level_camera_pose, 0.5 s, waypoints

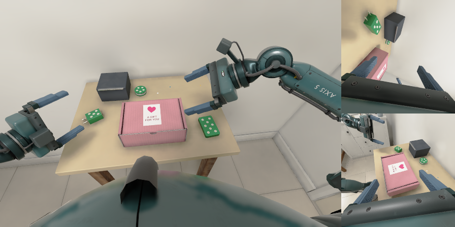R 54 308 334, -81 57 13, 4 -16 99, 110. L -285 344 291, 48 21 85, -4 -97 26, 110. Base. Head -8 50. Camera 497, 0 77 64, 100 0 0
R513577333419557513504484599110 L429586323548521585496403526110 B500500500 E500500

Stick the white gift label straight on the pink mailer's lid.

done
